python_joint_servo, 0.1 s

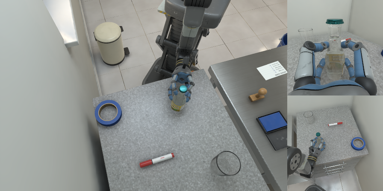R joints -19 76 109 -1 -95 135, 506 166 97, 94 33 -1, 23 -67 -70, 54, tips 0 -26 122, 25 0 123, 0 42 123, -42 0 122. Torso joints 336. Camera 875 212 769, -40 -23 -89, -47 88 -2
arm.servo_j([-0.324, 1.324, 1.906, -0.010, -1.654, 2.350])
arm.gripper.move(0.054)
arm.move_thumb(0.000, -0.026, 0.122)
arm.move_index(0.025, 0.000, 0.123)
arm.move_middle(0.000, 0.042, 0.123)
arm.move_ring(-0.042, 0.000, 0.122)
torso.move(0.336)

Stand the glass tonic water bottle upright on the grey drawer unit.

arm.servo_j([-0.327, 1.326, 1.902, -0.004, -1.649, 2.349])
arm.gripper.move(0.040)
arm.move_thumb(0.000, -0.007, 0.113)
arm.move_index(-0.008, -0.001, 0.104)
arm.move_middle(0.002, 0.007, 0.110)
arm.move_ring(-0.008, -0.001, 0.111)
